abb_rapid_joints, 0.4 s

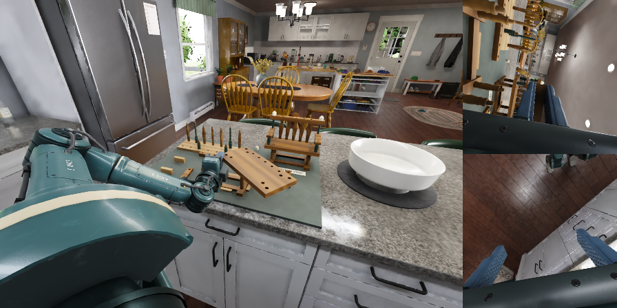R joints 152 64 -114 103 -56 115 -138, 337 -333 407, 0 0 -100, 0 100 0, 110. L joints 78 95 -113 122 -30 -73 32, 433 547 180, 79 61 0, 0 0 100, 15. Torso joints 488. Base. Head 51 29. Camera 87 70 522, 55 68 -49, 77 -63 0
T_ROB_R: MoveAbsJ [152.5,63.6,-114.0,103.5,-55.6,115.4,-138.0], vmax, fine, tool0;
T_ROB_R: g_MoveTo 110.0;
T_ROB_L: MoveAbsJ [77.8,94.8,-113.2,121.8,-30.0,-72.6,31.7], vmax, fine, tool0;
T_ROB_L: g_MoveTo 15.0;
Set_torso [487.7];
Set_base [0.0,0.0,0.0];
Set_head [50.6,29.1];

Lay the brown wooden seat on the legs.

T_ROB_L: MoveAbsJ [77.4,93.9,-113.3,120.5,-28.6,-75.1,32.6], vmax, fine, tool0;
T_ROB_L: g_MoveTo 0.0;
